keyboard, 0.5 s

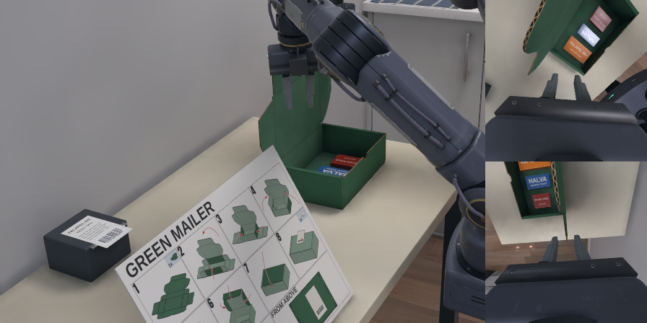R 164 598 1786, -5 99 -11, -86 1 52, 31. L 78 598 1500, 2 100 8, 100 -3 2, 32. Base. Camera 832, -3 44 90, 100 6 0

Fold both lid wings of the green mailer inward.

L> a58 r17 s6 i2 e20
